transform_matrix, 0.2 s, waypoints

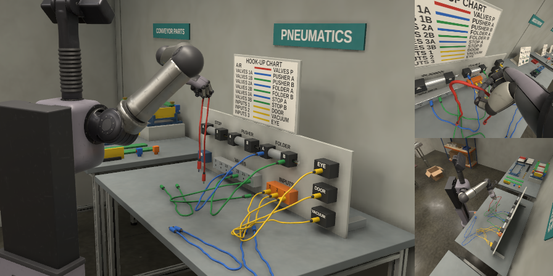R 455 -227 1240, 49 2 -87, 2 -100 0, 0, tips 15 31 90, 16 44 92, 6 38 52, -9 36 47. Base. Camera -983 -1077 1488, 84 49 -23, 51 -86 1
matrix: 0.871 0.024 0.491 0.455 0.019 -1.000 0.016 -0.227 0.491 -0.004 -0.871 1.240; gripper: 0.000; thumb: 0.015 0.031 0.090; index: 0.016 0.044 0.092; middle: 0.006 0.038 0.052; ring: -0.009 0.036 0.047
base: 0.000 0.000 0.000

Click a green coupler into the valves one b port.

matrix: 0.865 0.024 0.501 0.459 0.019 -1.000 0.014 -0.227 0.501 -0.002 -0.866 1.268; gripper: 0.001; thumb: 0.019 0.054 0.073; index: 0.022 0.021 0.072; middle: 0.006 0.037 0.053
